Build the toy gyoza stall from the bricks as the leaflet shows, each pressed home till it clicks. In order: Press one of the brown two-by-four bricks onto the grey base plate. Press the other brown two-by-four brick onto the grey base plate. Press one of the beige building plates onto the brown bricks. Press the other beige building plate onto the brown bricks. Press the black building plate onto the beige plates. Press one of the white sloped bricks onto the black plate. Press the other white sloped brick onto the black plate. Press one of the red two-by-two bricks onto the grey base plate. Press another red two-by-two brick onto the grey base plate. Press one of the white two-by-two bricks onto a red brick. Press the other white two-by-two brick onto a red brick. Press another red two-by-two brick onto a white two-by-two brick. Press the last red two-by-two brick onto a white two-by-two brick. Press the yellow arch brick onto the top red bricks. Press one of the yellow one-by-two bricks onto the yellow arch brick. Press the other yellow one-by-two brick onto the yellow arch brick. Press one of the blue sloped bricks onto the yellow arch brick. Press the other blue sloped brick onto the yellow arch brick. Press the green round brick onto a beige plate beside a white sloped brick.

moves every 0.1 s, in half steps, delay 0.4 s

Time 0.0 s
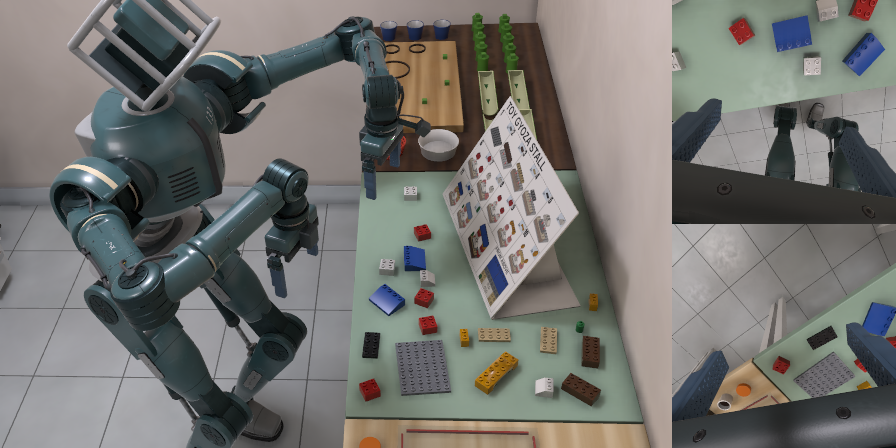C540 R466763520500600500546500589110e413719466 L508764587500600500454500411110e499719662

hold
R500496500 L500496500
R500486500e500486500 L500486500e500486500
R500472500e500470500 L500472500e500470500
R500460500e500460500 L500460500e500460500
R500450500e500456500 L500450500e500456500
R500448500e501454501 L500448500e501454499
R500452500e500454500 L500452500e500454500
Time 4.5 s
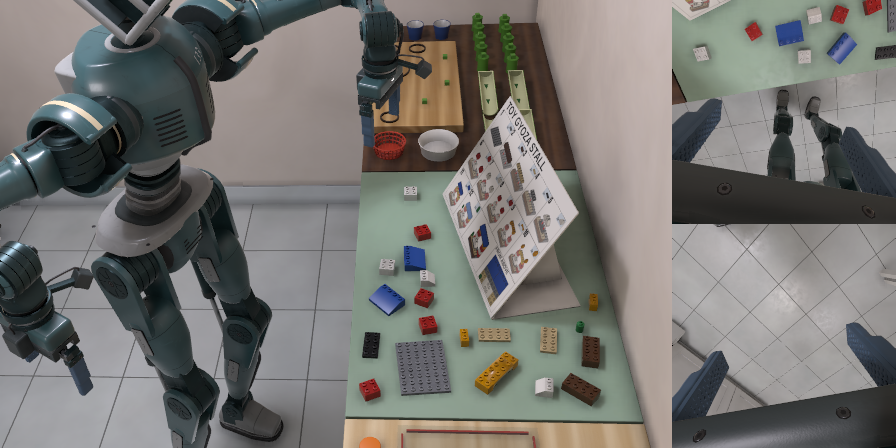C540 R381737444500600500583500444110e317697481 L508731587500600500454500411110e499686662

B500499503
B500496508
B499493514
B499490520
B499487525
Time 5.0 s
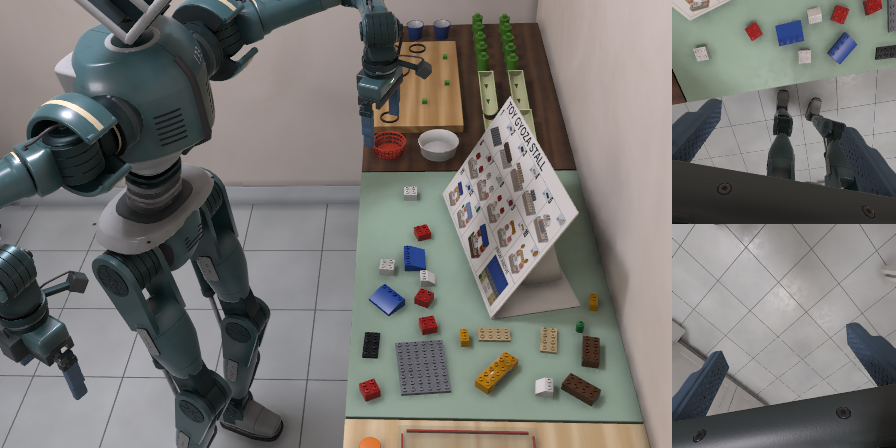C540 R380737443500600500582500443110e317696481 L508731587500600500454500411110e499686662

B498484530
B498482536
B498480541
B498477546
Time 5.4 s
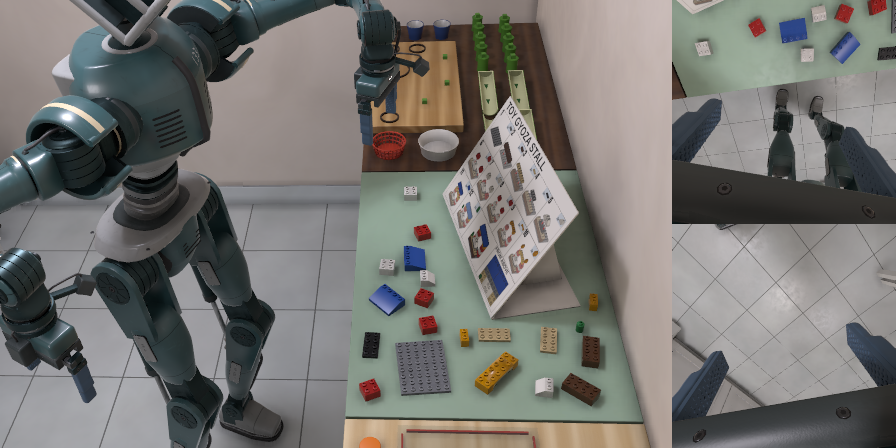C540 R384736440500600500585500447110e320696476 L507731590500600500457500410110e494686664

B498475550
B498473555
B498471559
B498469562
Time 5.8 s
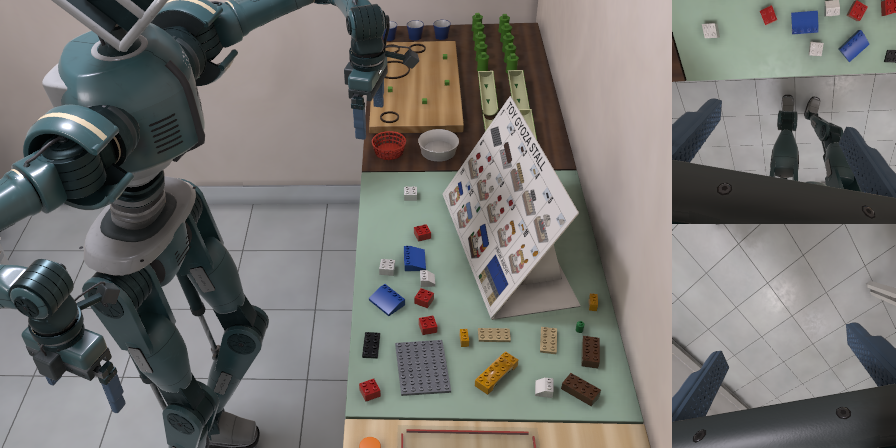C540 R396736434500600500590500456110e328696462 L502731596500600500467500405110e482686668

B498467565
B498465569
B498464572
B498463573
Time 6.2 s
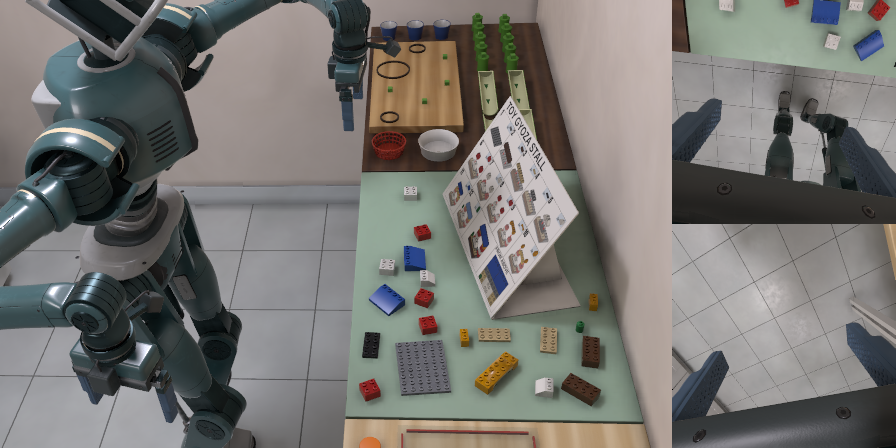C540 R416736427500600500596500472110e344696443 L494731604500600500484500401110e461686672

B499463575
B499462577
B498461578
B498461578
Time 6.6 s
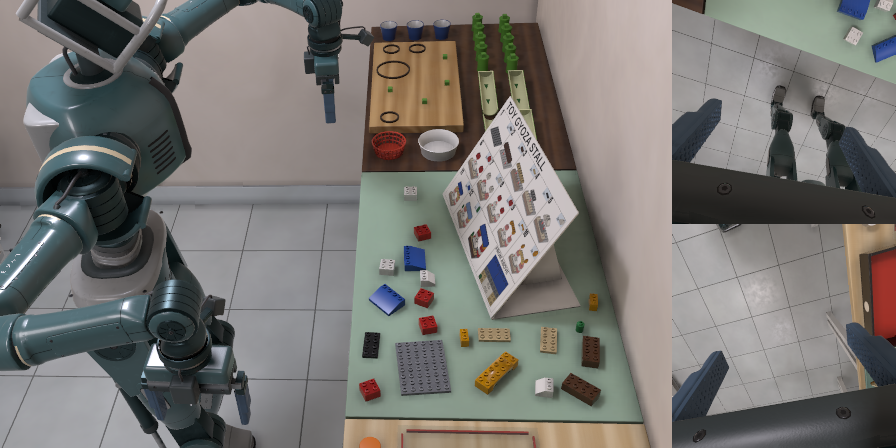C540 R443736423500600500600500493110e369696424 L481731612500600500505500400110e435686672

B498461578
B498461578
B498461578
B498462576
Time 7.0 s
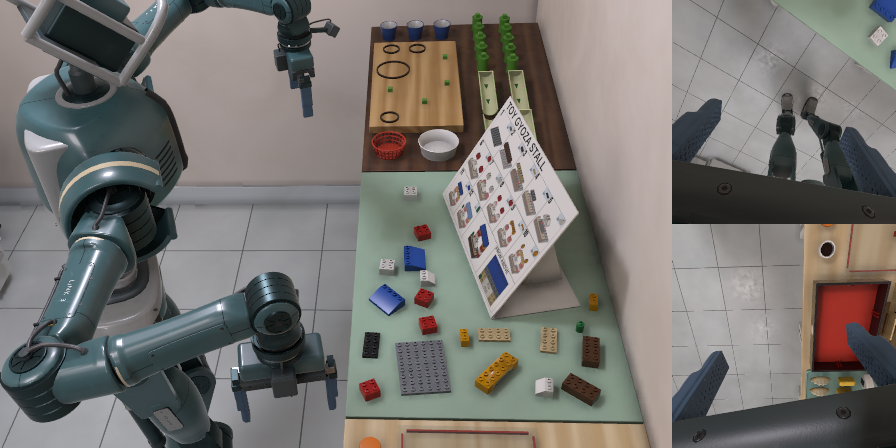C540 R473736425500600500599500516110e401696408 L466731618500600500528500404110e407686665

B498463575
B498464573
B498464571
B498466567
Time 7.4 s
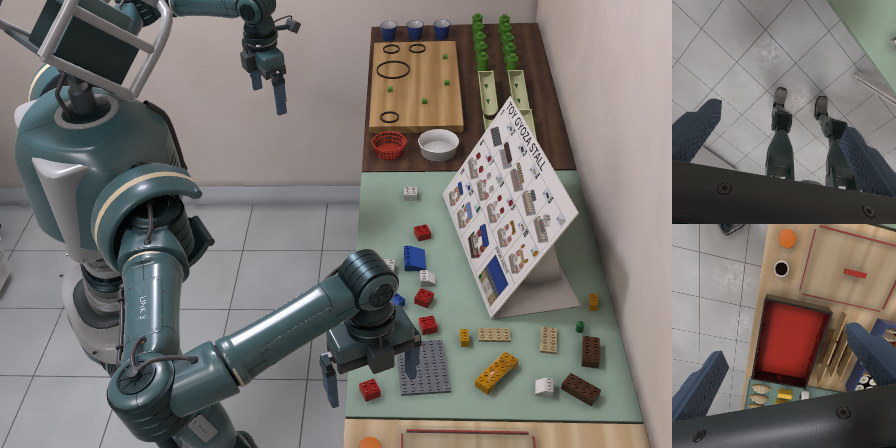C540 R502736434500600500592500539110e436696401 L449731620500600500550500414110e380686651

B498468564
B498470561
B498471558
B498473554
